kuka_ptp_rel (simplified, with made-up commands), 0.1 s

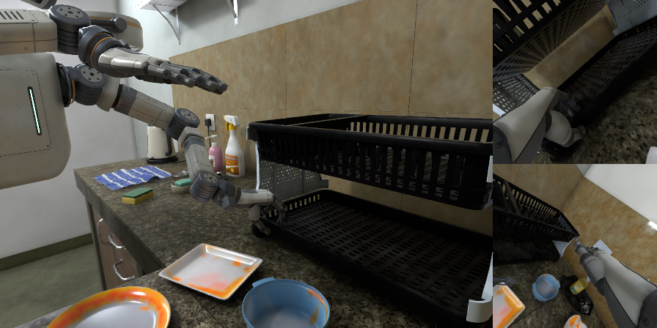R joints 97 6 -81 97 -132 74 -113, 471 155 375, 27 15 -95, 83 46 31, 28, tips 55 104 74, 26 140 102, 5 153 102, -18 145 97, -40 123 85. L joints 33 59 -68 88 -2 -79 117, 447 458 60, 20 37 -91, -41 -81 -42, 28, tips 15 -25 124, 24 -68 126, 6 -68 125, -10 -40 66, -21 -39 60. Torso joints 821. Camera 904 -139 414, -66 72 -23, 74 67 -5

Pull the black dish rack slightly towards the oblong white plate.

R: GRIP(27.4)
R: SET_index({index_x -0.2, index_y -0.9, index_z 2.1})
L: GRIP(18.5)
L: SET_index({index_x 0.0, index_y 1.9, index_z 0.1})
